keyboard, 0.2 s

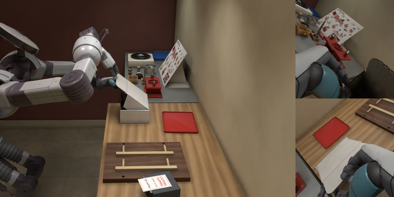R -184 596 1797, 19 71 68, 51 52 -69, 28, tips 21 34 153, 30 83 155, 6 82 154. L -115 751 1876, 87 37 -33, -36 0 -93, 3, tips 21 -45 153, 30 -68 154, 6 -70 153. Base. Camera 866, 1 40 92, 100 -3 0

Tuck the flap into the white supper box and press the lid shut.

R> d3 f9 x1 L> a1 w1 thumb 0 5 1 index 0 -4 1
